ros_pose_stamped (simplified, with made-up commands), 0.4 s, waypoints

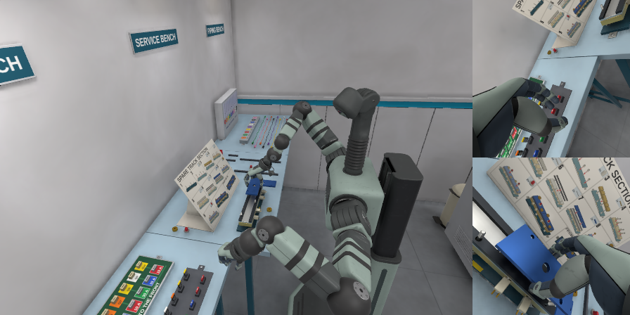R 463 -144 100, 0 0 -100, 100 1 0, 53, tips 13 7 105, 20 72 105, 5 72 105, -9 35 47. L 428 374 152, 0 0 -100, -90 43 0, 24, tips 13 -21 104, 19 -57 105, 5 -57 105, -8 -34 55. Base. Camera 234 893 842, 26 -84 -48, -96 -26 -6
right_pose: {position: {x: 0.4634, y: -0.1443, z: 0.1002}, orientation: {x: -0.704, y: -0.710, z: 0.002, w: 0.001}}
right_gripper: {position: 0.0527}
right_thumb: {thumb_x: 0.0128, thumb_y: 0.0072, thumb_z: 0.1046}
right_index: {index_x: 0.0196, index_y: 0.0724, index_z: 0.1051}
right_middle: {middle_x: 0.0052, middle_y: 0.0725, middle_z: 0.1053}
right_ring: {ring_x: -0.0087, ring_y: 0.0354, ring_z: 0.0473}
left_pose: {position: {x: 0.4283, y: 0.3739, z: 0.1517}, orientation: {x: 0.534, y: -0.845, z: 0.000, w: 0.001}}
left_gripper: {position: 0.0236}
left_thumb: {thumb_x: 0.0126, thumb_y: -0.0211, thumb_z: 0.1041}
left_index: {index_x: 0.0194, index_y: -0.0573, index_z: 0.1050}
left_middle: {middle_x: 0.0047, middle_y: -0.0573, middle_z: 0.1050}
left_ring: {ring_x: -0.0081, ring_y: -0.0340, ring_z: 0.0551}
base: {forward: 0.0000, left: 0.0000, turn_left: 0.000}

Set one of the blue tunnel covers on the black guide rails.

right_pose: {position: {x: 0.4637, y: -0.1468, z: 0.1006}, orientation: {x: -0.699, y: -0.715, z: 0.003, w: 0.001}}
right_gripper: {position: 0.0377}
right_thumb: {thumb_x: 0.0140, thumb_y: 0.0297, thumb_z: 0.1015}
right_index: {index_x: 0.0188, index_y: 0.0616, index_z: 0.1044}
right_middle: {middle_x: 0.0051, middle_y: 0.0611, middle_z: 0.1034}
right_ring: {ring_x: -0.0086, ring_y: 0.0350, ring_z: 0.0480}
left_pose: {position: {x: 0.4285, y: 0.3733, z: 0.1518}, orientation: {x: 0.534, y: -0.845, z: -0.001, w: 0.001}}
left_gripper: {position: 0.0239}
left_thumb: {thumb_x: 0.0121, thumb_y: -0.0202, thumb_z: 0.1045}
left_middle: {middle_x: 0.0047, middle_y: -0.0573, middle_z: 0.1044}
left_ring: {ring_x: -0.0081, ring_y: -0.0339, ring_z: 0.0546}
base: {forward: 0.0007, left: -0.0002, turn_left: 0.000}
